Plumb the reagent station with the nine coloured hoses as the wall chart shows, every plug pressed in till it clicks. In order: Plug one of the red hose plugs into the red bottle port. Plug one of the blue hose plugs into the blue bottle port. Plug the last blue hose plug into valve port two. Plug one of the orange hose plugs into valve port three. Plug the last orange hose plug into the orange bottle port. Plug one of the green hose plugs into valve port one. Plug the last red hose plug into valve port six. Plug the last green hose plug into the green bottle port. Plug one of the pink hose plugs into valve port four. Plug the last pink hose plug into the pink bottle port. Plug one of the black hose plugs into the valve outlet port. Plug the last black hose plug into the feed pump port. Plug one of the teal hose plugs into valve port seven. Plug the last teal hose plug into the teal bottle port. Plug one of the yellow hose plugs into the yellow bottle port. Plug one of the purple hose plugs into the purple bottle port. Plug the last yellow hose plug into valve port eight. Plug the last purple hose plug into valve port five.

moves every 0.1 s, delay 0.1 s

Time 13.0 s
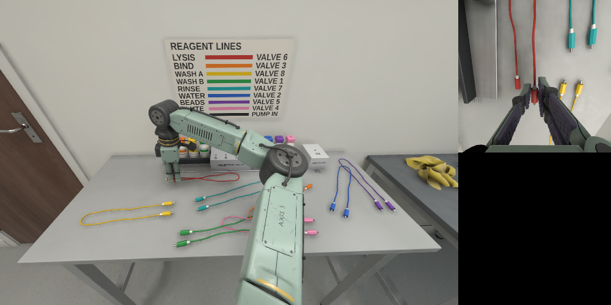C536 R451610371493600499518500402013e533568331 E506536

R499481501509493499500
R499473502514488499500
R499469502518484498500e508478492
R499466502521482497500
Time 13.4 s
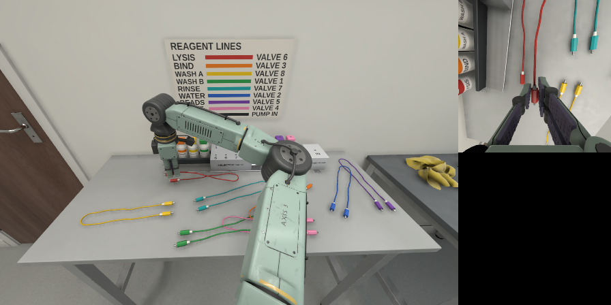C536 R450602371494599511528512405013e534564330 E506536

R497466502522482495500
R496467503522482494500
R496467504522483492500
R496467505522484491500e502474489
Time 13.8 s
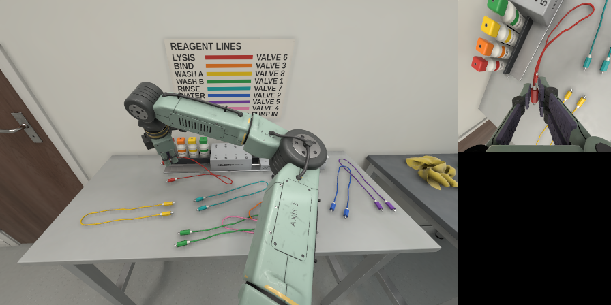C536 R449588372494592539552536423013e538555326 E506536

R494467506522485490500e500478491
R493468508522485488500e496491498
R490470510522486487500e493493500
R488473514522487486500e490497503
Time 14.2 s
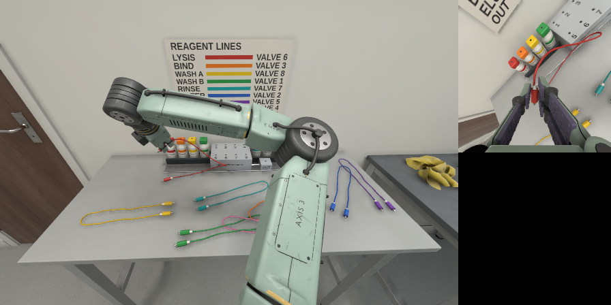C536 R447575375495577564573546450013e537547323 E506536

R486478518522488485500e489500505
R485487522522489484500e489507508
R485496526523490483500e488508508
R487505528523492482500e488509508
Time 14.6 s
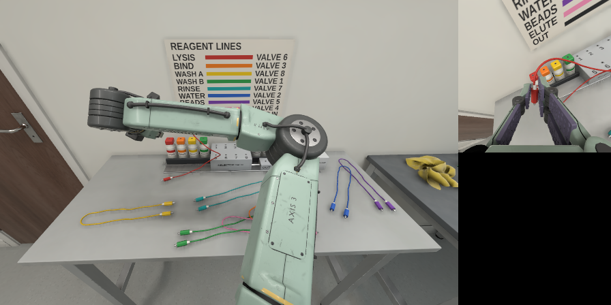C536 R442566382497555584589539478013e533547325 E506536

R490510529522493482500e491515509
R492515528522494482500e492514508
R495518528520496482500e491509506
R496518527517497485500e491504504
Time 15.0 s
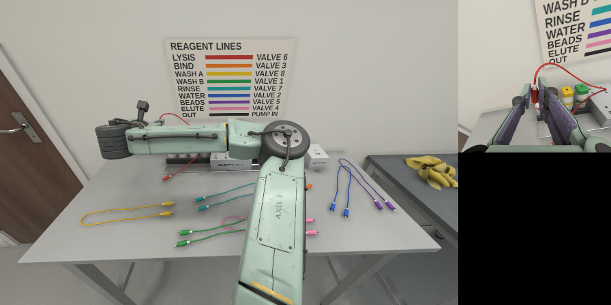C536 R438569394499527596598518497013e529552329 E506536

R498517527512498489500
R499514527508499493500
R500510526
R500506522
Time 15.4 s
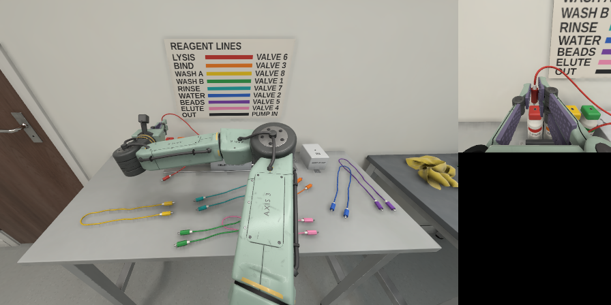C536 R436575405499508600600500501013e525554330 E506536

R500504516
R500503510
R501502505500500500500
hold
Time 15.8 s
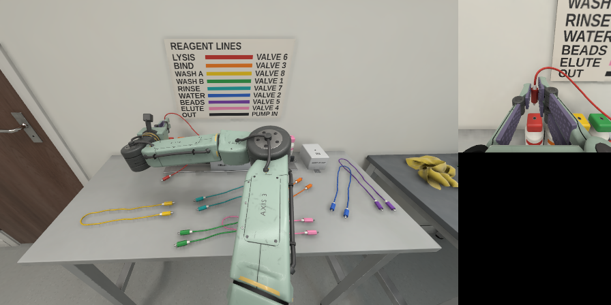C536 R436577412499508600600499501013e524556331 E506536

hold
R500500500
hold
hold
